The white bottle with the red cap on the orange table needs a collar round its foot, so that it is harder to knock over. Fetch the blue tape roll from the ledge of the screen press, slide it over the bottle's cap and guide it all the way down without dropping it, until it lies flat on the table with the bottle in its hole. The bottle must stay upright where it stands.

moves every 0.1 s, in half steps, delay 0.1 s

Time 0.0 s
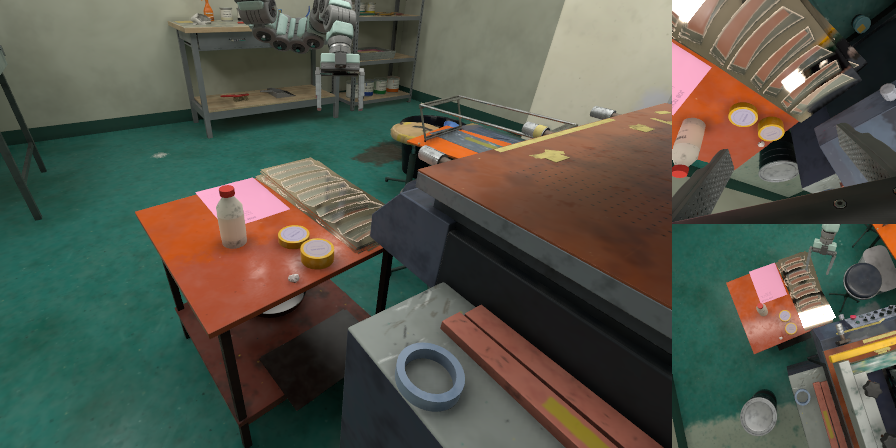C533 R508574518502583444600500505110e486532607

hold
R496504491495494505500
R494508476484486512500
R491514458473476522500
R490518447467468530500
R486516432459462534500e439568489
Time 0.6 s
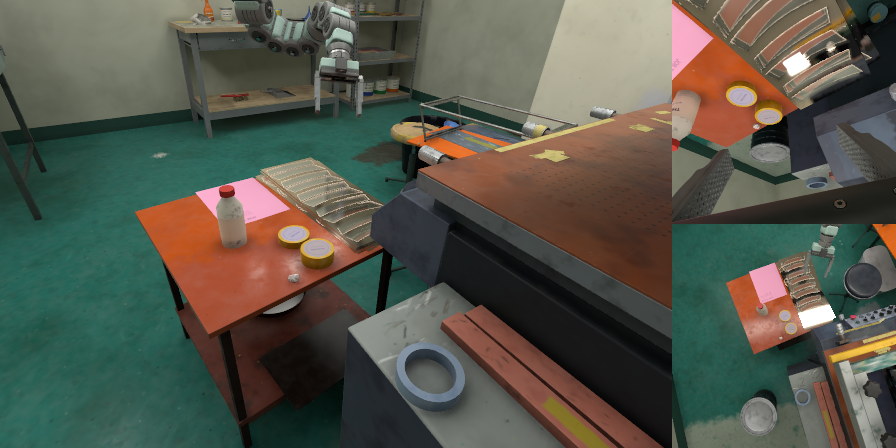C533 R506577510500573432597517519110e480540607

R480516422456460540500e427576478
R480516416455458544500e424576467
R478514407457456544500e421572455
R475512402459456545500e416566442
R472506397461456545500e408558429
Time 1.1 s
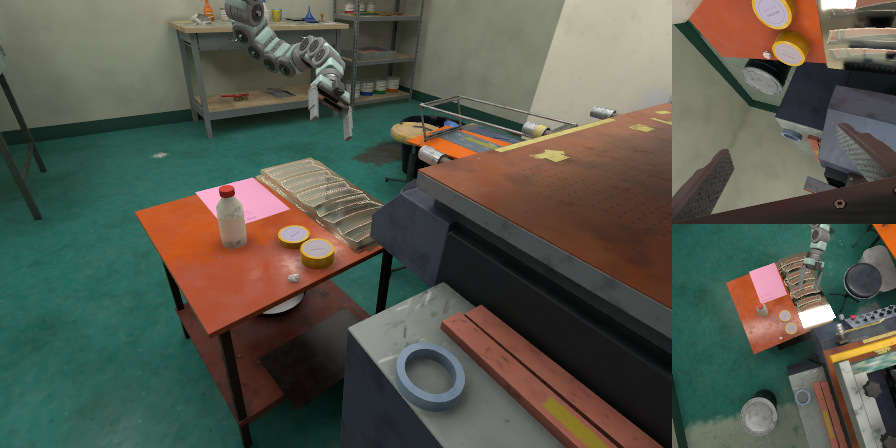C533 R501581487507543410570562535110e461558596

R472502397463456546500e399548414
R473498395463456546500
R473494395464456546500
R473494395466456549500
R474488398466454549500
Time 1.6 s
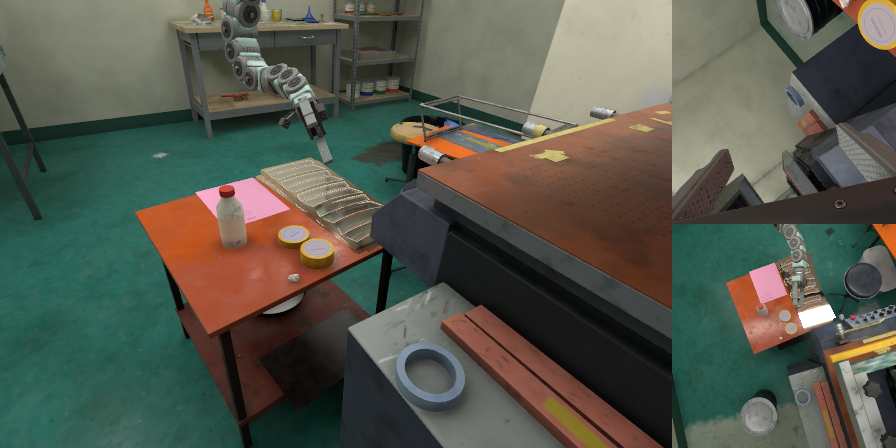C533 R495581462528522406527592529110e441566576

R476490400467454551500
R478490405471456554500
R484488408472458557500
R485490413473460559500
R485490417475462560500
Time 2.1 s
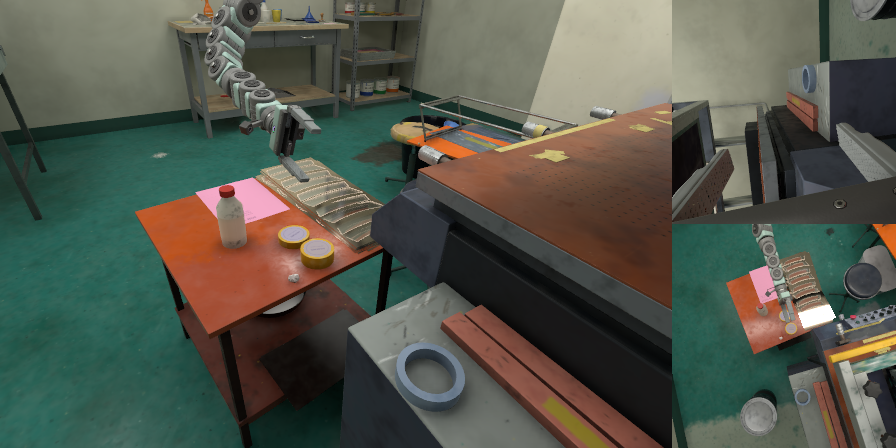C533 R490578435556518419467594498110e420555541

R489492420479464563500
R492490423480468565500
R493492428482470566500
R494490432483474568500
R493490436483478568500e565424431
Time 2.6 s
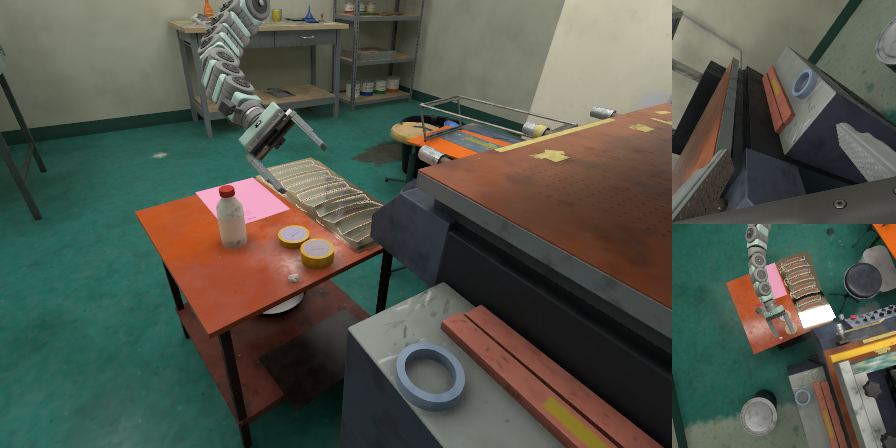C533 R488576417563536431429563468110e424541522

R494492440485480569500e571432437
R491496450488482565500e567442444
R491490456490486558500e564446457
R492494469494492546500
R494492478495494534500
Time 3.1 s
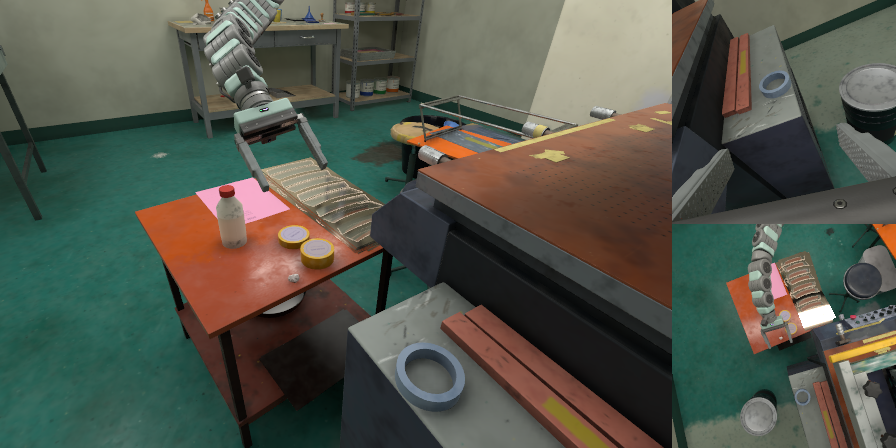C533 R486573402545561435415509449110e443523505

R495498488498496522500
R497498495499500510500
hold
hold
hold
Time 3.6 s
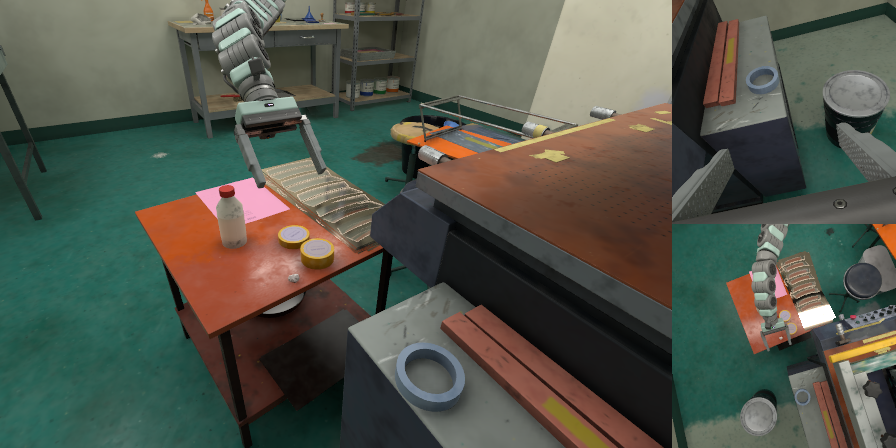C533 R485573401540564435415500448110e448519504

B501500500
B507501500
B517503500
R503498497 B528505500
B538506501
B547508501
